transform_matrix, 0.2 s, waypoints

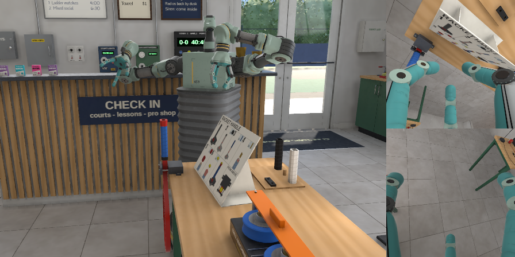R 390 -409 441, 81 7 -59, 3 -100 -8, 142, tips 0 -82 147, 71 41 147, -71 41 147. L 435 207 419, 21 -3 -98, -20 98 -7, 40, tips 0 28 147, 24 -14 147, -24 -14 147. Base. Camera 1853 718 598, -88 -40 -25, -41 91 -1
right matrix: 0.591 0.035 0.806 0.390 -0.041 -0.997 0.073 -0.409 0.806 -0.076 -0.587 0.441; gripper: 0.142; thumb: 0.000 -0.082 0.147; index: 0.071 0.041 0.147; middle: -0.071 0.041 0.147
left matrix: -0.956 -0.205 0.212 0.435 -0.215 0.976 -0.027 0.207 -0.202 -0.071 -0.977 0.419; gripper: 0.040; thumb: 0.000 0.028 0.147; index: 0.024 -0.014 0.147; middle: -0.024 -0.014 0.147
base: 0.000 0.000 0.000

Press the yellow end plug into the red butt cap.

right matrix: 0.590 0.034 0.807 0.391 -0.040 -0.997 0.072 -0.410 0.806 -0.075 -0.587 0.441
left matrix: -0.905 -0.425 0.027 0.377 -0.425 0.905 -0.014 0.262 -0.018 -0.024 -1.000 0.334; gripper: 0.039; index: 0.025 -0.014 0.147
base: 0.000 -0.001 0.001
